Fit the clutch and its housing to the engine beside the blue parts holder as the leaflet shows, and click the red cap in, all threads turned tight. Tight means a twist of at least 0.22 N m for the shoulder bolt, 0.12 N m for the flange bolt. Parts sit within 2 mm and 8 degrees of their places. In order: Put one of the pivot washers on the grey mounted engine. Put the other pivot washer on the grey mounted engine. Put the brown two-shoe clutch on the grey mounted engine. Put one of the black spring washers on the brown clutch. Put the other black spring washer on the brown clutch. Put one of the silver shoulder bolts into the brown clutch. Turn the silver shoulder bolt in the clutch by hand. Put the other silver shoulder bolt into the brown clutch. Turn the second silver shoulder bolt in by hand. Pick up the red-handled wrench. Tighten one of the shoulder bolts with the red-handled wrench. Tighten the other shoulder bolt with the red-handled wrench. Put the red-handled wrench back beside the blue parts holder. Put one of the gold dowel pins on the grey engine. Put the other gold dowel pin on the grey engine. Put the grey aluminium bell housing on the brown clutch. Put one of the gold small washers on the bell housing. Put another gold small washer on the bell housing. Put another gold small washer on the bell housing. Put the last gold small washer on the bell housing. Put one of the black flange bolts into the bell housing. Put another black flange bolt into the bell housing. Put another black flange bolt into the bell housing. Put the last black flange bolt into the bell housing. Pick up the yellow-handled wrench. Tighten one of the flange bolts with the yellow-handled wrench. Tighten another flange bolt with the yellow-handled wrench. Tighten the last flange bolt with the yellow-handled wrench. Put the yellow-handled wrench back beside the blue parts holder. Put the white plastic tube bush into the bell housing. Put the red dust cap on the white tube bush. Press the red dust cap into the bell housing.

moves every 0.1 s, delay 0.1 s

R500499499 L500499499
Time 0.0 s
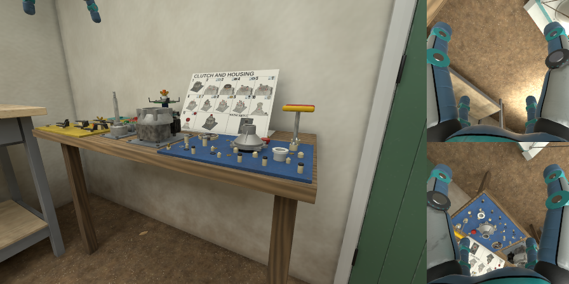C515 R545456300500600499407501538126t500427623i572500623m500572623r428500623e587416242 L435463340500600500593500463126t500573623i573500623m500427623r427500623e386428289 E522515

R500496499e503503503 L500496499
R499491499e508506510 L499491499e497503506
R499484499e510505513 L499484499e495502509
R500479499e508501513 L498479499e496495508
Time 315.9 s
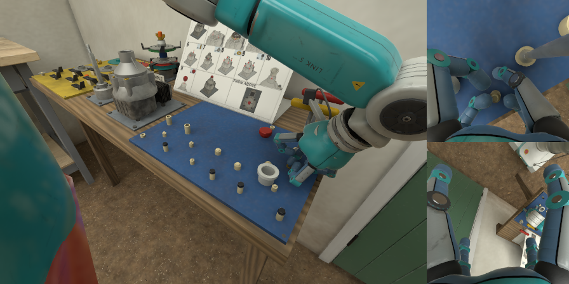C537 R600452233500600499432500573126t500427623i572500623m500572623r428500623e607425166 L542571317477586545549471582006t500500623i519500591m500481591r480500591e496498327 E547537

L496503494
L495503492
L493504490t500497499
L493502490
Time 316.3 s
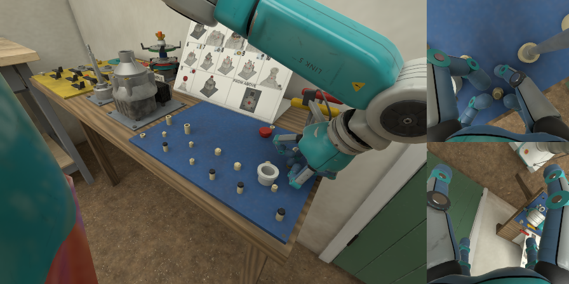C537 R600452233500600499432500573126t500427623i572500623m500572623r428500623e606425166 L541572315477586545549471582008t500502624i519500591m500481591r480500591e495498327 E547537

L492502490t500495498
L493502492t500494497
L495502494t500494497
L496502495t500494497
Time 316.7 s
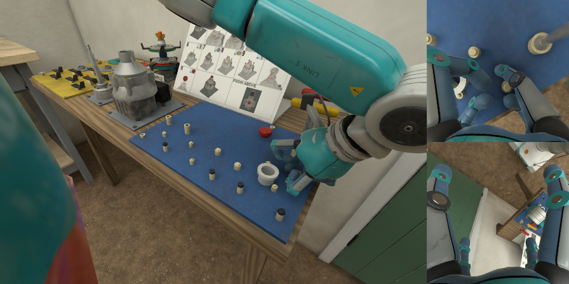C537 R600452233500600499432500573126t500427623i572500623m500572623r428500623e606425166 L539572312477586545549470582009t500503625i519500591m500481591r480500591e495498327 E547537

Lt500493496
L497502497t500493496
Lt500493496
Lt500494496
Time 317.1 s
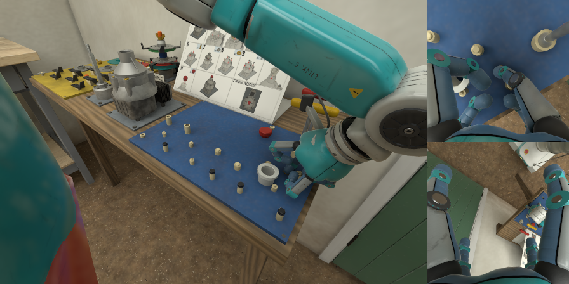C537 R600452233500600499432500573126t500427623i572500623m500572623r428500623e606425166 L538572311477586545549470582007t500501624i519500591m500481591r480500591e495499327 E547537

hold
hold
hold
L498496499
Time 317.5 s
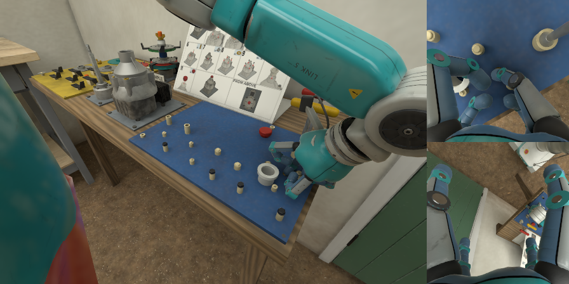C537 R600452233500600499432500573126t500427623i572500623m500572623r428500623e606425166 L538572311477586545549471582003t500498621i519500591m500481591r480500591e495499327 E547537

L498489499t500498499
L500477500t500502501
L500467499t500504503e503476507
L500458499e506460508
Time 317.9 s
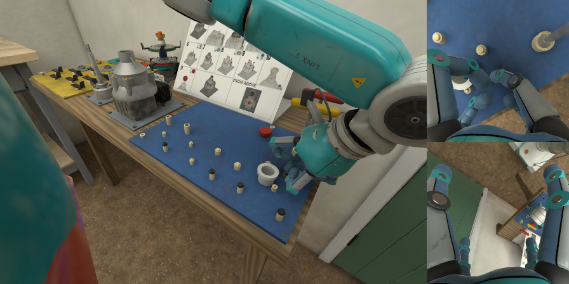C537 R600452233500600499432500573126t500427623i572500623m500572623r428500623e606425166 L538567311477587544549471582002t500496621i519500591m500481591r480500591e495496328 E547537

L500454500e506452507
L500457500e506453503
L500464499e502463502
L499473499e499478502
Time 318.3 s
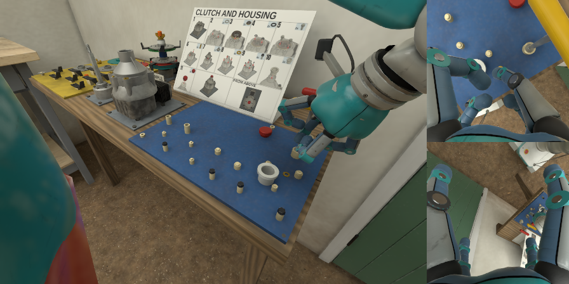C537 R600452233500600499432500573126t500427623i572500623m500572623r428500623e606425166 L538550311477587544549471582005t500499623i519500591m500481591r480500591e497478331 E547537

L499482499e498489502
L499491500
L500496500
hold
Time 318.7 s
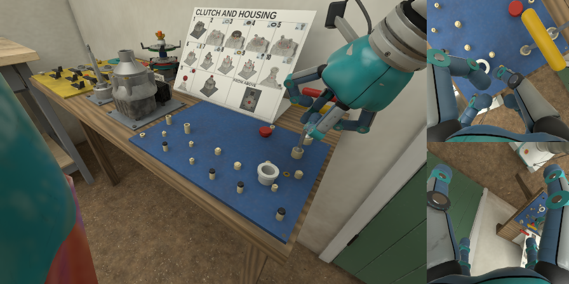C537 R600452233500600499432500573126t500427623i572500623m500572623r428500623e606425166 L538542311477586544549471582005t500499623i519500591m500481591r480500591e497471331 E547537

hold
Lt500501500i500500501
Lt500511504i505500511m500497509r495500511
Lt500535508i528500528m500483526r472500528
L499499499t500556504i555500527m500460532r445500527
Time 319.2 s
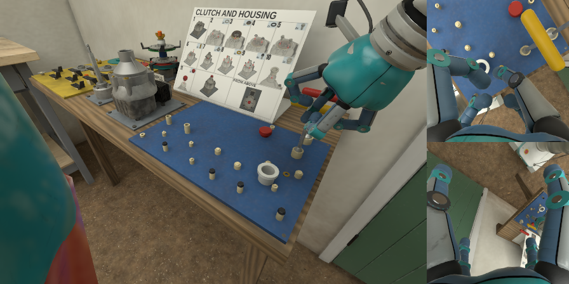C537 R600452233500600499432500573126t500427623i572500623m500572623r428500623e606425166 L538541311476586544549471582009t500502624i520500594m500480593r480500594e497471331 E547537

Lt500558496i563500509m500453521r436500509
Lt500540492i549500492m500466507r453500493
Li527500487m500481499
Lr490500493
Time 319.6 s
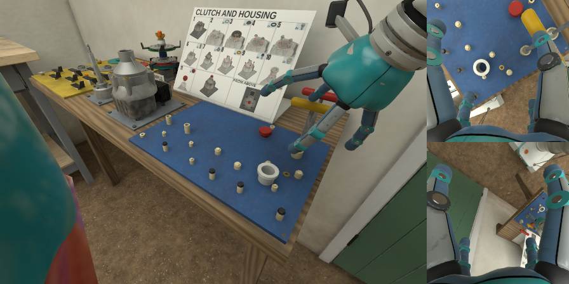C537 R600452233500600499432500573126t500427623i572500623m500572623r428500623e606425166 L538542311476586544549471582117t500566626i584500617m500435625r416500617e497471331 E547537

Li504500496r494500495
Lt500496500m500504500r495500496
L500496500t500488500m500512500
L500494500t500488500
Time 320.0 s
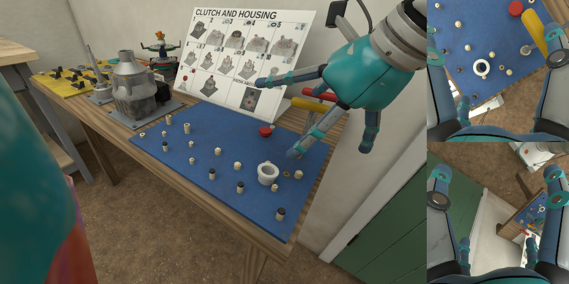C537 R600452233500600499432500573126t500427623i572500623m500572623r428500623e606425166 L538542311476586544549471582126t500571623i593500612m500429624r406500610e497471331 E547537

L499493499t500490499m500510499e501493499
L499492499t500493499m500510499e501489499
L500490499t500495500m500511500e499487499
L499488499t500495500m500512500e500487499
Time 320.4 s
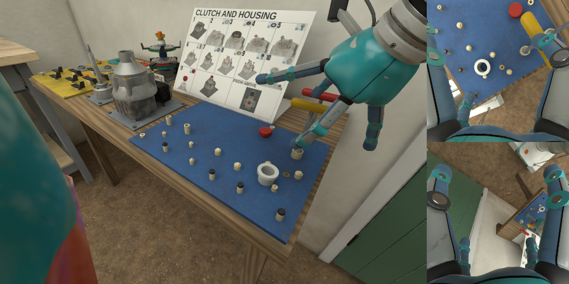C537 R600452233500600499432500573126t500427623i572500623m500572623r428500623e606425166 L538540311476586544549471582101t500557623i592500612m500443623r404500609e497469331 E547537

L500487500t500494500m500512499e500488499
L499488500t500493500m500512496
L499489500t500492500m500512491
L499491500t500492499m500513489
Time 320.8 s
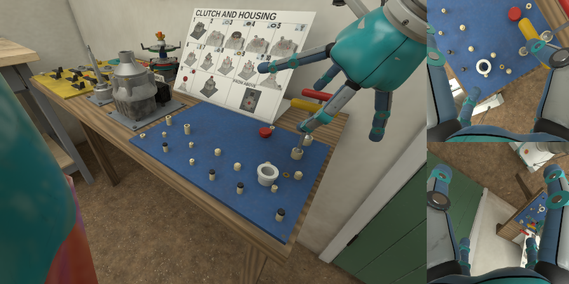C537 R600452233500600499432500573126t500427623i572500623m500572623r428500623e606425166 L538535311476586544549471582079t500550623i592500612m500458622r404500609e497464331 E547537

L500496500t500492497m500511492
L499502499t500492494m500511496
L499507499t500490492m500510499
L499509499t500488491m500506499
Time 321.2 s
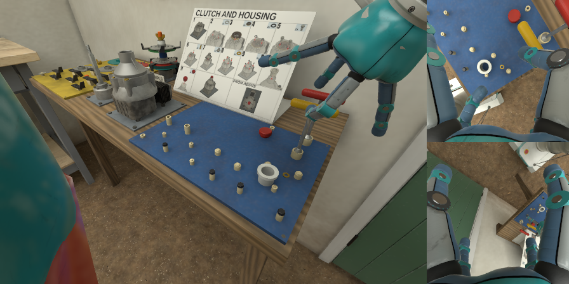C537 R600452233500600499432500573126t500427623i572500623m500572623r428500623e606425166 L538534311476586544549471582054t500539620i592500612m500472612r404500609e497463331 E547537

L499510500t500490494m500505500
L499511500t500492497m500504500
L500510500499500499500t500495499
L500509499t500495500
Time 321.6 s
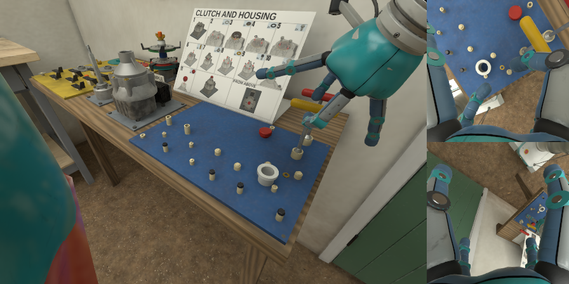C537 R600452233500600499432500573126t500427623i572500623m500572623r428500623e606425166 L538539311476586544549471582033t500526611i592500612m500480611r404500609e497466331 E547537

L499508500499500499500t500494500
L499507500498500499500t500495498m500505497r501500501
L499507500496500498500t500498500m500500499r499500500
L499507500495500497500t500498498i503500497m500505497r501500501
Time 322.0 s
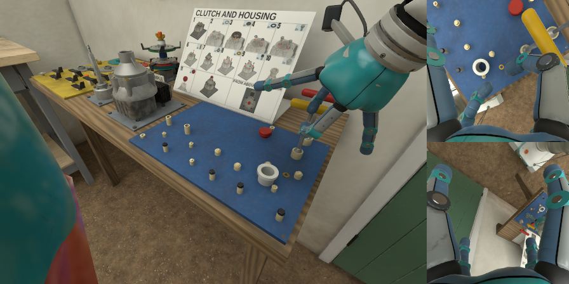C537 R600452233500600499432500573126t500427623i572500623m500572623r428500623e606425166 L538543311477588542549472583024t500520611i592500612m500482611r404500609e497469331 E547537

L499509500494500496500t500499501i502500498m500498501r499500500
L499511500493500496500
L499514500491500495500t500500501i502500498m500497502e486515510
L499515501490499494500r499500499e482516512
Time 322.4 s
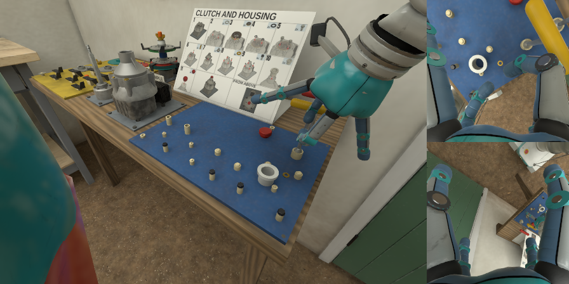C537 R600452233500600499432500573126t500427623i572500623m500572623r428500623e606425166 L538548311482592534547478585022t500518611i591500613m500483610r405500609e493472334 E547537

L498517501489499494500e480516512
L498516501489500494500
L498516501490500494500
L499515501490500495500
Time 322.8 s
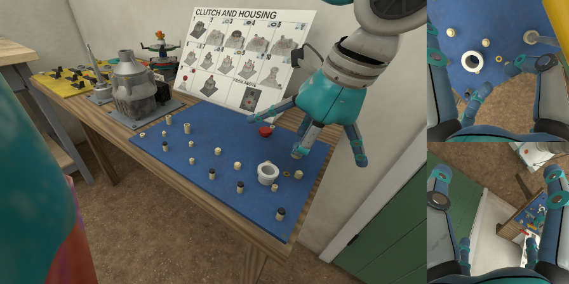C537 R600452233500600499432500573126t500427623i572500623m500572623r428500623e606425166 L537555311490598519545487588023t500518611i590500614m500482611r404500608e485478339 E547537

L499513501491500496500
L499511500493500496500
L499509500494500496500
L499507500495500497500
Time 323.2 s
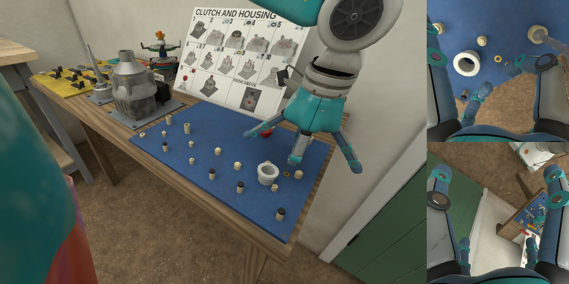C537 R600452233500600499432500573126t500427623i572500623m500572623r428500623e606425166 L537561311496600506544496590023t500518611i590500614m500482611r404500608e479483341 E547537

L499505500497500498500
L499503500498500499500
hold
hold
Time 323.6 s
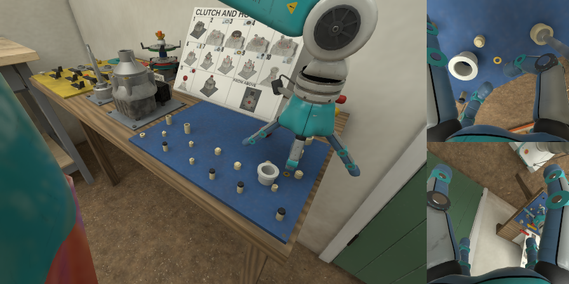C537 R600452233500600499432500573126t500427623i572500623m500572623r428500623e606425166 L538564311499600501544500590023t500518611i590500614m500482611r404500608e477485342 E547537

L500499499
L500499499500500499500
hold
hold
L499505499
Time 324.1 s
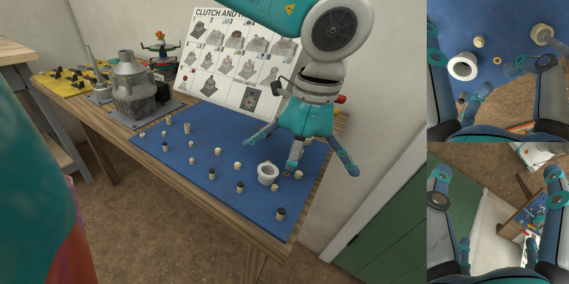C537 R600452233500600499432500573126t500427623i572500623m500572623r428500623e606425166 L538564311500600500544500590023t500518611i590500614m500482611r404500608e476485342 E547537

L499513499
L499520499
L499522499
L500517499500500500500
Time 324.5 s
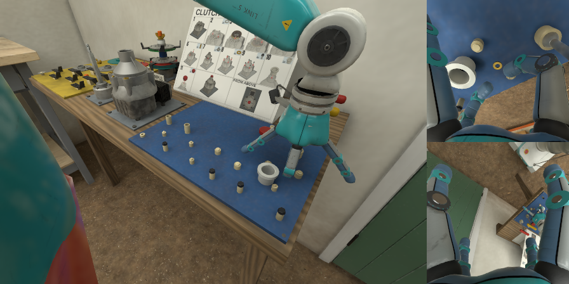C537 R600452233500600499432500573126t500427623i572500623m500572623r428500623e606425166 L537569311500600500544500590023t500518611i590500614m500482611r404500608e477489341 E547537

L500511499
hold
Li504500497
L498501500i504500496
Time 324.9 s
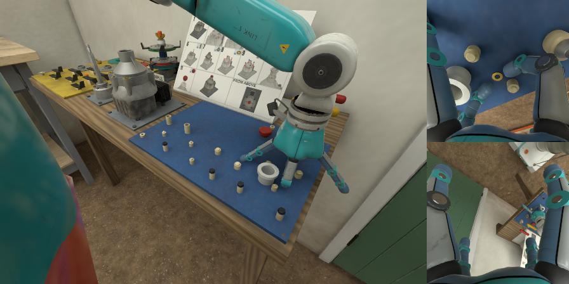C537 R600452233500600499432500573126t500427623i572500623m500572623r428500623e606425166 L538575311500600500544500590023t500518611i591500613m500482611r404500608e478492340 E547537

Li504500496
Lt500496501i504500496m500503501
Lm500504501
Lt500496501i503500497m500504501
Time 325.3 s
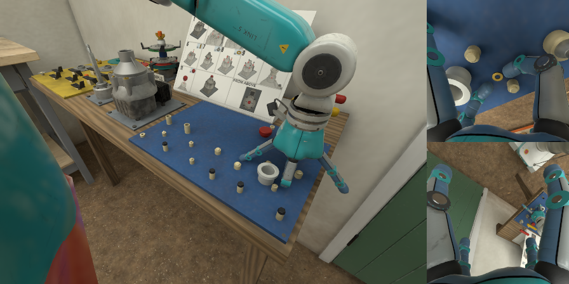C537 R600452233500600499432500573126t500427623i572500623m500572623r428500623e606425166 L538575311500600500544500590020t500516611i593500611m500483611r404500608e477492340 E547537

Lt500496500m500504500
Lt500496500m500505500
Lt500496500
Lt500496501m500504501
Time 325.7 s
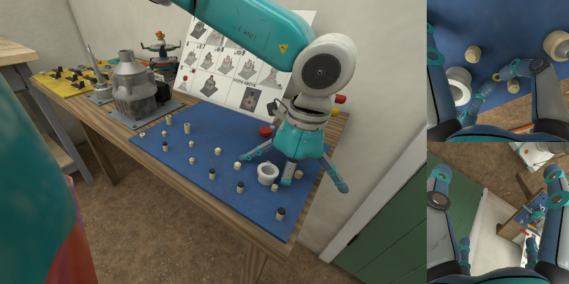C537 R600452233500600499432500573126t500427623i572500623m500572623r428500623e606425166 L538575311500600500544500590009t500511611i593500611m500489610r404500608e477492340 E547537

Lt500501500m500501500
Lt500498498i502500499m500504497r503500503
Li499500501r505500504
Lt500497498i497500502m500504497r505500504
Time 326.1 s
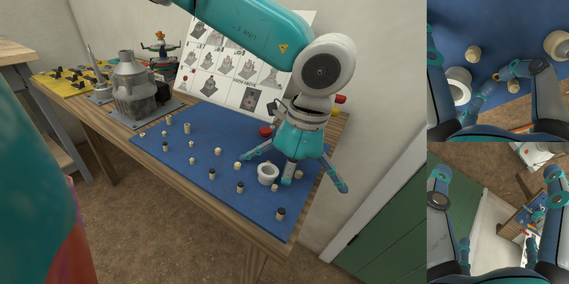C537 R600452233500600499432500573126t500427623i572500623m500572623r428500623e606425166 L538575311500600500544500590009t500511611i594500611m500489610r405500609e477492340 E547537

Li496500503r505500504
Li496500503m500505498r505500504
Li495500504r505500504
hold
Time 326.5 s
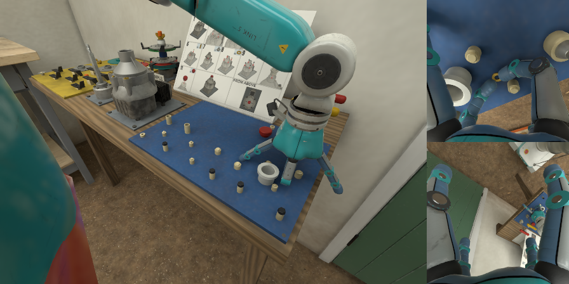C537 R600452233500600499432500573126t500427623i572500623m500572623r428500623e606425166 L538575311500600500544500590008t500511611i593500612m500489610r411500614e477492340 E547537

L499500500
L499497500
L499493500
L498486501500500500500
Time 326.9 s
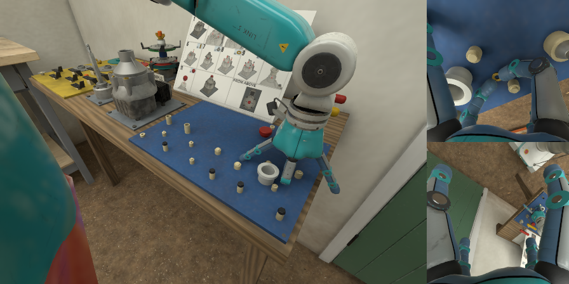C537 R600452233500600499432500573126t500427623i572500623m500572623r428500623e606425166 L537574311500600500544500590008t500511611i591500613m500489611r414500617e477492340 E547537

L494481504500499501500
L485475512500499502500
L476471521500499503500
L468469529500499504500
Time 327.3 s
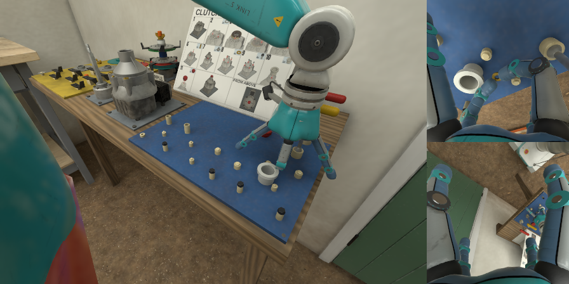C537 R600452233500600499432500573126t500427623i572500623m500572623r428500623e606425166 L533566315498600500543501590008t500511611i588500615m500489611r414500617e474487343 E547537

L463471532501499505500
L466476529501499504500e466477509
L472482524500499503500e474482505
L477486519500499503500e479486503
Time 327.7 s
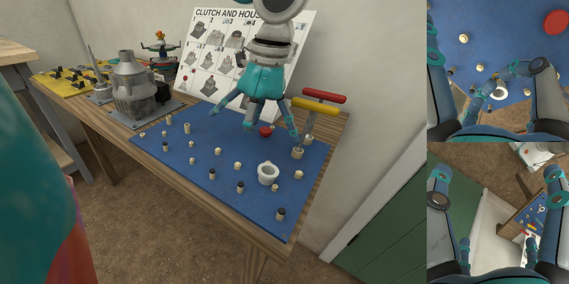C537 R600452233500600499432500573126t500427623i572500623m500572623r428500623e606425166 L519555327492600501542502591008t500511611i588500615m500489611r414500617e459477348 E547537

L478487517501499503500
L475485521501499503500
L469481527501499504500
L462477533501499504500
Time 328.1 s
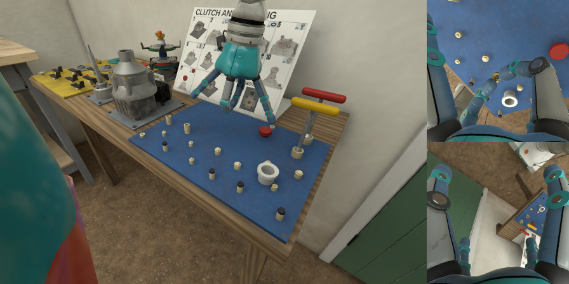C537 R600452233500600499432500573126t500427623i572500623m500572623r428500623e606425166 L508549337488599502540503592008t500511611i588500615m500489611r414500617e449471349 E547537

L457475537501499505500
L456475538501499505500
L459476535501499505500
L466480529501499504500
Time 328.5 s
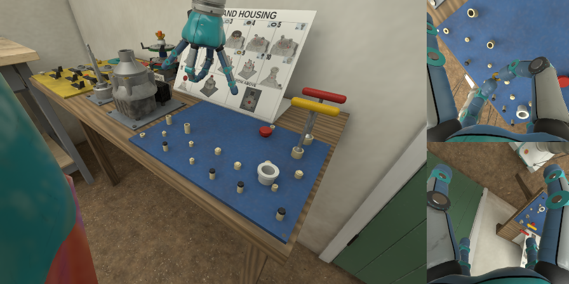C537 R600452233500600499432500573126t500427623i572500623m500572623r428500623e606425166 L491539352482598503539505592008t500511611i588500615m500489611r414500617e433463347 E547537

L473484523501499503500
L478487519500499503500
L479488518500499502500
L473487523501499503500
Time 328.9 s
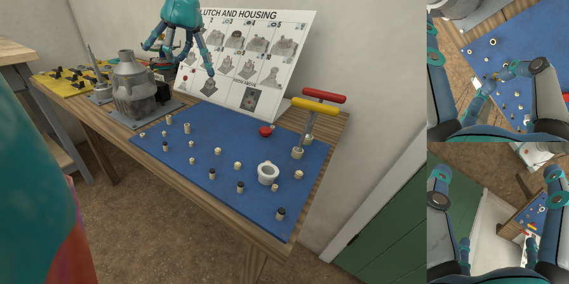C537 R600452233500600499432500573126t500427623i572500623m500572623r428500623e606425166 L479533362477597503537506593008t500511611i588500615m500489611r414500617e424459344 E547537

L466487529502499504500
L463494531501499504500e487494494
L465502529501499504500
L474513523501499503500
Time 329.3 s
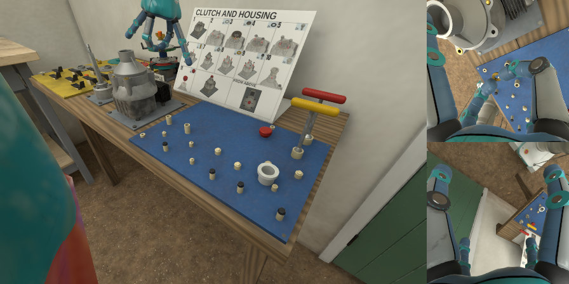C537 R600452233500600499432500573126t500427623i572500623m500572623r428500623e606425166 L465530375472596504535507593008t500511611i588500615m500489611r414500617e418457341 E547537

L482522515501499503500t500498499i499500501m500505496
L491520508501500502500
L496515502
L499509500t500497498i501500500
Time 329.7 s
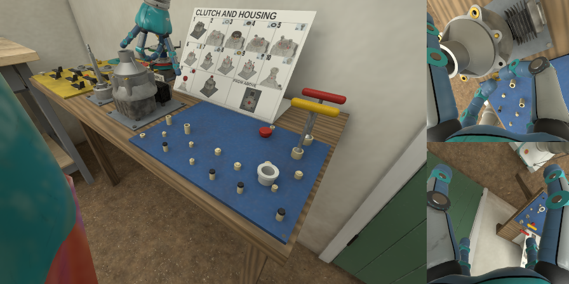C537 R600452233500600499432501573126t500427623i572500623m500572623r428500623e606425166 L459538381469595504535507594008t500511611i588500616m500490610r414500617e418460342 E547537

L499504500
hold
hold
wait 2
L499503499
